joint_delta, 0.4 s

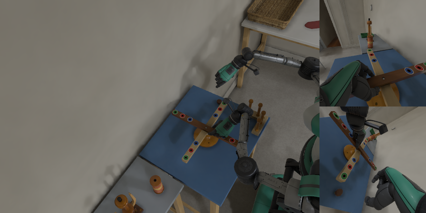R joints 67 65 -45 90 98 -62 -62, 600 -311 202, 43 -7 -90, 32 94 9, 28, tips 15 17 124, 15 76 125, 6 44 74, -10 40 66, -21 39 60. L joints 82 -5 -89 74 28 -113 163, 563 -61 99, 58 -8 -81, -16 -99 -2, 15, tips 16 -26 124, 16 -68 126, 7 -45 63, -10 -43 56, -22 -42 51. Torso joints 231. Base. Camera 314 674 1401, 36 -48 -80, -89 -43 -15

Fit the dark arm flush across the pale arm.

R500500500500500500500499t500499500i500499500m500500500r500501499l499501499 L497506498504497506497485t502485496i502515496m500500500r500500500l501501501 B500500500
